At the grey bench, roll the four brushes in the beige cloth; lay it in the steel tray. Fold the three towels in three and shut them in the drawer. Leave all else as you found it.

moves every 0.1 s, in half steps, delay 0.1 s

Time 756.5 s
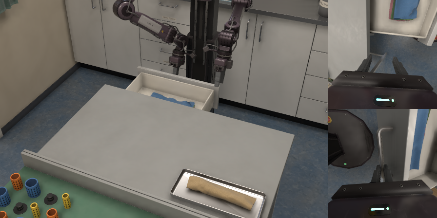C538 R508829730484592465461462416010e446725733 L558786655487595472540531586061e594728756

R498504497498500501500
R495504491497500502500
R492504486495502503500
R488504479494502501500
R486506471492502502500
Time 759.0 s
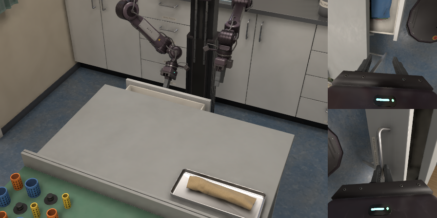C538 R494829698472573438470431434010e451724727 L558785656487595472540531586061e594729756

R473502444486502508500e513510507
R474502446486502508500e513510507
R475504447487502505500e512510509
R476504449489502504500e510510513
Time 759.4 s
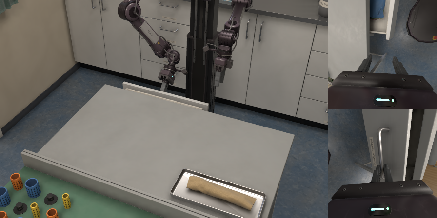C538 R490829690469565431473424441010e454726728 L558785656487595472540531586061e594729756

R476504449491502505500e506512515
R477504451491502505500e504512516
R477504451490502503500e507512517
R478504453492502502500e507510517
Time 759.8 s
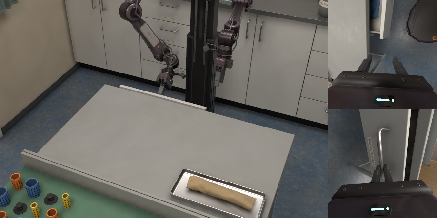C538 R487829683466560427475420445010e455728731 L558785656487595472540531586061e594729756

R479504454493502504500e508508514
R478504457493502504500e509508509
R480504461492500502500e508508507
R482504464e508506507
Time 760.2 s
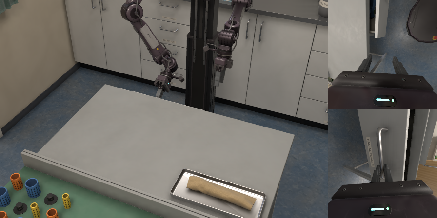C538 R484829677465556425477417449010e456730733 L558785656487595472540531586061e594729756

R483504466e504504507
R484504468498500501500e503504505
R486504471e503504505
R487504473e503504505
